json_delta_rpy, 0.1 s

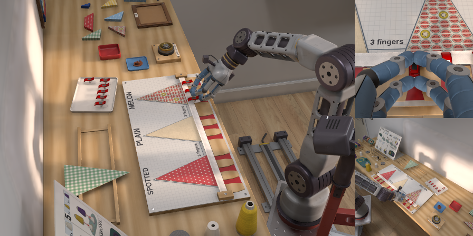R 735 -121 46, 55 34 -76, 53 -85 0, 0, tips 18 -6 147, 18 6 147, -18 6 146, -18 -6 146. Base. Camera 362 1131 1074, 25 -71 -66, -94 -34 1

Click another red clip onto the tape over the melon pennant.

{"arm": {"position": {"x": -6.7, "y": -4.1, "z": -0.2}, "index": {"index_x": 0.0, "index_y": 1.0, "index_z": 0.5}, "middle": {"middle_x": 0.0, "middle_y": 0.4, "middle_z": 0.9}}}
